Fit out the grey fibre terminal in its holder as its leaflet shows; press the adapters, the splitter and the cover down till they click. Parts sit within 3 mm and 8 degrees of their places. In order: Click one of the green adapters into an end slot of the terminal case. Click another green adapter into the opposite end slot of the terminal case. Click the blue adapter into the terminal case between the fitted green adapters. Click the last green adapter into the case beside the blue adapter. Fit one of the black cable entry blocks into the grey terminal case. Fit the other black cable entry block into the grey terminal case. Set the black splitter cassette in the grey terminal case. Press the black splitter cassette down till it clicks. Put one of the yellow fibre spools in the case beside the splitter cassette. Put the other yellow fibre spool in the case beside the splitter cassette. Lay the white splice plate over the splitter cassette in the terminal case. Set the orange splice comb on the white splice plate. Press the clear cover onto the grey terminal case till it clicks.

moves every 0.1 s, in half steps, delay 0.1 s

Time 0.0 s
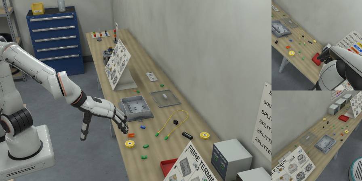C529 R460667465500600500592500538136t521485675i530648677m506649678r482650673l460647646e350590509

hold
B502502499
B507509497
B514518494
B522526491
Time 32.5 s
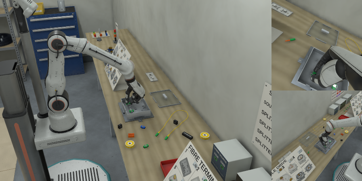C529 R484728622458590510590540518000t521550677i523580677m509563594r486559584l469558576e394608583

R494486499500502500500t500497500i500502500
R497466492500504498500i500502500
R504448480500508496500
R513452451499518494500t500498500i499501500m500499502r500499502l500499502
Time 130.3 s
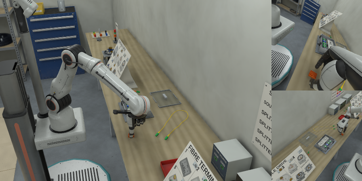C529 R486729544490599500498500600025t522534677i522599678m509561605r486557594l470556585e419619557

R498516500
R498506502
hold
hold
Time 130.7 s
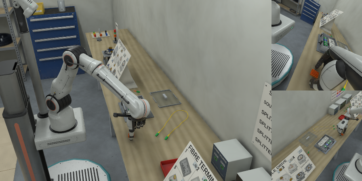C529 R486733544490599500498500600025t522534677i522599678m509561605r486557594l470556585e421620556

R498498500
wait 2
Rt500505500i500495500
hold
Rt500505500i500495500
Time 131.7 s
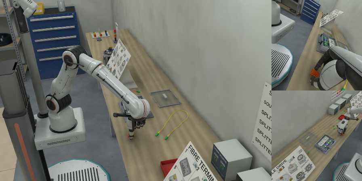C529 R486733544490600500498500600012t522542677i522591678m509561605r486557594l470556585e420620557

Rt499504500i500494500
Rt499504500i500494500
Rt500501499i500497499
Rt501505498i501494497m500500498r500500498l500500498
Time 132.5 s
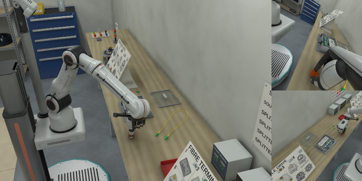C529 R486733544490600500498500600006t521545676i522584677m509562601r486557590l470556581e420620557

Rr500500496
Rm500500496r500501496l500501497
R498494500m500500496r500501496l500501497
R498486500
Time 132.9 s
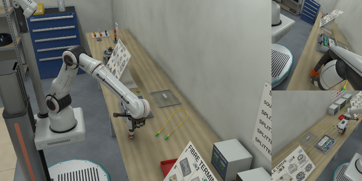C529 R486733544490599500498500600006t521546676i522584678m509562596r486557585l470558576e420620557

R500472502m500500496r499501497l500501497
R499456506500502500500
R503450514500510502500m500501497r499502498l500501498
R505452529500524502500
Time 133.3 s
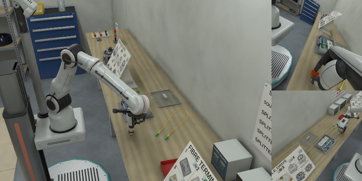C529 R486726545490600500500500600006t521546676i522584678m509562591r486558581l469559573e418619558

R507460545500532500500m500501498r500502499
R508466557500534500500
R509476563500534500500
R511484566500536498500
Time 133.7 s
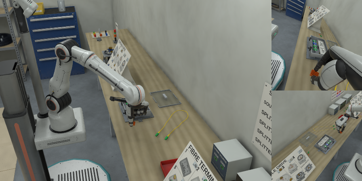C529 R488718553489599502520500598007t521546676i522584678m509564589r486560580l469559572e410614564

R511486566500536498500
R511490566500536496500
R511494566500536496500
R511496568500536498500
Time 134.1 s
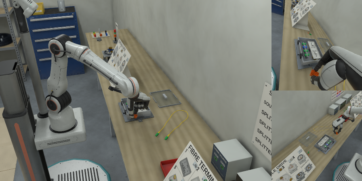C529 R491716569490599504549501587007t521546676i522584678m509564589r486560580l469559572e401610571

R511496568500536496500
R511498568500536496500
R509498567500536496500
R511500566500534496500
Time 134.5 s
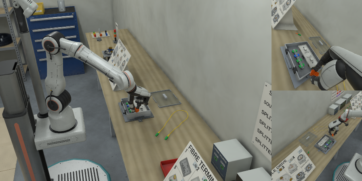C529 R494715584491599507571501571007t521546676i522584678m509564589r486560580l469559572e391608577

R511500566500534496500
R511500568500536496500
R511500568500536496500
R509502565500536498500
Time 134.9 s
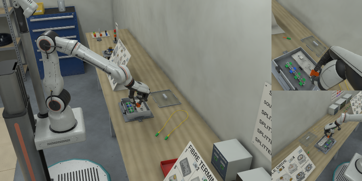C529 R497715599494599509587501549007t521546676i522584678m509564589r486560580l469559572e383607580

R508506559500532498500
R510508555500530496500
R508512543500522496500
R503518526500512498500
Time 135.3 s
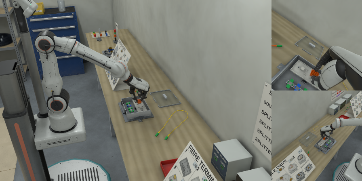C529 R499717610496599510596501530007t521546676i522584678m509564589r486560580l469559572e380607580

R501518510500504498500
R500510504
hold
hold
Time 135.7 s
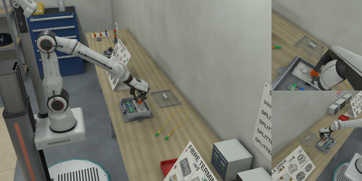C529 R500720614498599510597500524007t521546676i522584678m509564589r486560580l469559572e381607580

hold
R498508498500502500500
R496516498500504500500
R496518500500504500500
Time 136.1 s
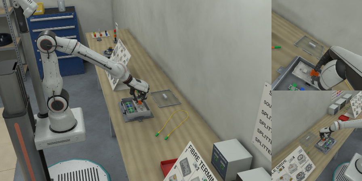C529 R500721614498599510597500524007t521546676i522584678m509564589r486560580l469559572e381607580

R500514500
R500512498500502500500
R500508498
R500508498
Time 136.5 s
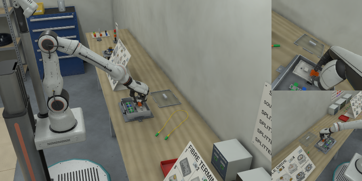C529 R500724614498599510598500521007t521546676i522584678m509564589r486560580l469559572e383607581

R500508498
hold
R498500500
hold
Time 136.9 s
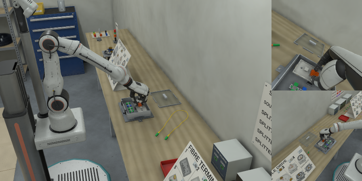C529 R500726614498599510598500521007t521546676i522584678m509564589r486560580l469559572e384607581

hold
Rt502507498i501493498r500501499
R500498498t500502499i500498499
Rt500499500i500501500r500499500
R500496500t500499500i500501500r500499500
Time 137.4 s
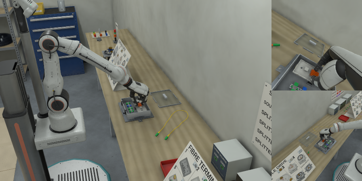C529 R500726614498599510598500521007t521545676i522585678m509564589r486561580l469559572e384607581

R498488500t500498500i500502500
R502478502t500498500i500502500
R519464512t500495500i499507500m500499502r500500502l500499502
R538456524498498500500t500490500i499511500m500500503r500499502
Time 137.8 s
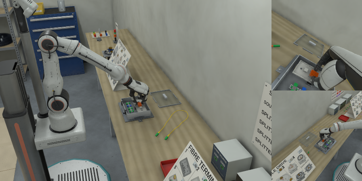C529 R500723614498599510598500521011t521543676i522587678m509564589r486560580l469559572e383607581

R558464540t500493500m500499510r500498508l501497507
R577476554498496500500i500505500m500499506r500498506l501498505
R584488559498496500500m500497507l501497505
R584494559498496498500m500498506r500500503l501498504
